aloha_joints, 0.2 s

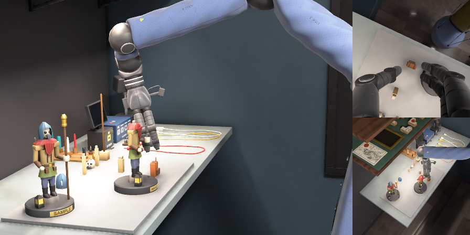R joints 126 17 -139 78 -78 48 6, 848 -244 119, -24 -7 -97, -60 79 9, 47, tips 0 -35 176, 15 34 178, -15 34 178. Torso joints 499. Base. Camera -166 1153 548, 54 -82 -20, -84 -55 -2
[2.197, 0.305, -2.431, 1.353, -1.362, 0.840, 0.100, 0.31, 0.000, -0.035, 0.176, 0.015, 0.034, 0.178, -0.015, 0.034, 0.178, 0.499, 0.000, 0.000, 0.000]

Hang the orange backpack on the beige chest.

[2.192, 0.303, -2.456, 1.386, -1.308, 0.836, 0.202, 0.31, 0.000, -0.035, 0.177, 0.015, 0.034, 0.178, -0.015, 0.034, 0.178, 0.498, 0.000, 0.000, 0.000]
